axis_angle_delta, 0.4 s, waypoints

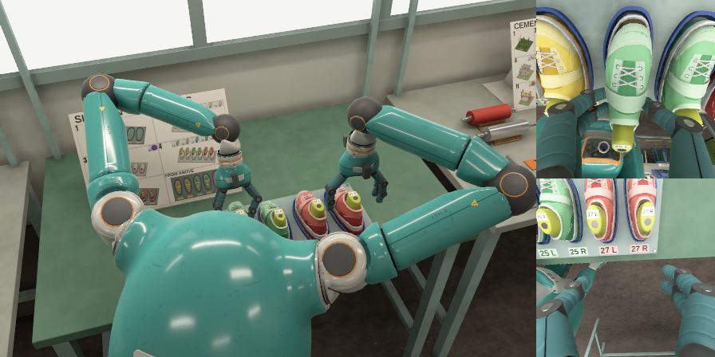R 330 -225 198, -1 -1 -100, 51 -86 0, 100, tips 0 -59 146, 12 58 147, -12 58 147. L 304 51 91, -32 -19 -93, 51 -86 0, 40, tips 0 28 145, 12 -30 146, -12 -28 146. Base. Camera -509 -262 1015, 71 21 -67, 26 -97 -2

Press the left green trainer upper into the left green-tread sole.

right position: 0.0 0.0 0.0; gripper: 10.1; thumb: 0.0 0.0 0.0; index: 0.0 0.0 0.0; middle: 0.0 0.0 0.0
left position: 0.2 0.1 -1.2; rotation: -0.85 0.52 -0.06 0.1; gripper: 2.5; thumb: 0.0 -3.2 -1.3; index: 0.0 2.9 -1.0; middle: 0.0 2.7 -0.9
base: 0.0 0.0 0.0
